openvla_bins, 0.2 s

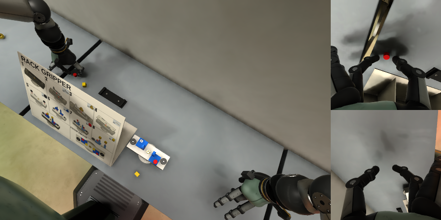R 252 261 555, -12 37 92, -72 61 -33, 30, tips 0 -25 145, 23 103 129, 0 23 147, -23 103 129. L -445 -180 779, -13 43 89, 98 18 6, 29, tips 0 24 145, 23 -102 129, 0 -23 146, -23 -102 129. Base. Camera 1582, 11 -36 -93

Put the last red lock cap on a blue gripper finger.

128 128 128 128 128 128 60 128 128 128 128 128 128 128 128 128 128 128 128 127 130 132 128 128 128 60 128 128 128 128 128 128 128 128 128 128 128 128 128 128 128
